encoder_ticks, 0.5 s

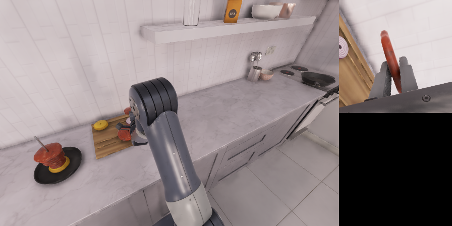R joints -6 41 103 18 -50 79, 666 10 199, 99 -13 -10, 10 0 99, 16. Torso joints 579. Base. Camera 17 114 701, 69 -36 -63, -46 -89 0
1982,2517,3225,2248,1478,2947,16,579,0,0,2048

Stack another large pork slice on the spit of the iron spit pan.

1720,2513,3177,2611,1363,2724,15,579,0,0,2048
